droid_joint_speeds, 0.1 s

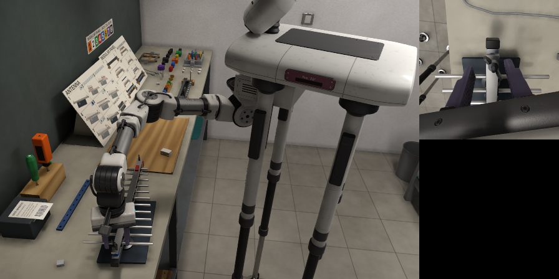R joints -44 101 -98 74 103 -85 165, 339 611 136, 0 1 -100, 74 67 1, 44. Torso joints 684. Base. Camera -182 1115 917, 38 -76 -53, -88 -47 4

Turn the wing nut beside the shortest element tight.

[0.29, 0.08, 0.04, 0.37, 0.03, 0.03, -0.33, 0.60, -0.013, 0.000, 0.000, 0.00]
